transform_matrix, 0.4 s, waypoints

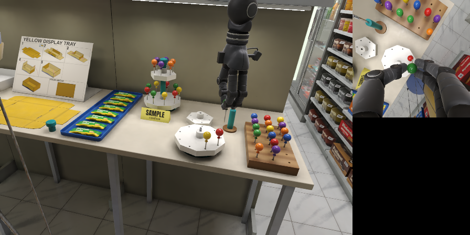R 243 -731 180, 0 0 -100, -100 -3 0, 16, tips 0 -21 176, 15 17 178, -15 18 177. Base. Camera -384 -432 464, 87 -19 -46, -19 -98 5
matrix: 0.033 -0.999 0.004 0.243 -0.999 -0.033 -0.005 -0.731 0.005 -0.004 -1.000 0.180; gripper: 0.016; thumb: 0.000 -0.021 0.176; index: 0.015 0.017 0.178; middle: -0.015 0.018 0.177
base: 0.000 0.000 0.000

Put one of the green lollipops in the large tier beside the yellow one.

matrix: -0.119 -0.993 0.008 0.257 -0.993 0.119 0.009 -0.644 -0.009 -0.007 -1.000 0.145; gripper: 0.001; thumb: 0.000 -0.011 0.172; index: 0.015 0.008 0.175; middle: -0.015 0.009 0.175
